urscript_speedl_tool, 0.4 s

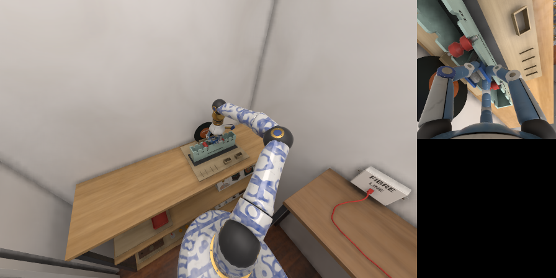R 46 607 632, -3 100 4, -50 2 -87, 20, tips 0 -23 146, 5 4 145, -22 12 146. Base. Camera 1533, 0 68 73, 100 0 0

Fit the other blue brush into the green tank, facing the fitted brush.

speedl(in_tool([0.000, 0.002, 0.000, 0.00, 0.00, 0.00]), a=5)
rq_move(171)
set_thumb([0.000, -0.034, 0.002])
set_index([0.054, 0.031, 0.001])
set_middle([-0.025, 0.016, 0.002])
set_base([0.000, 0.000, 0.000])
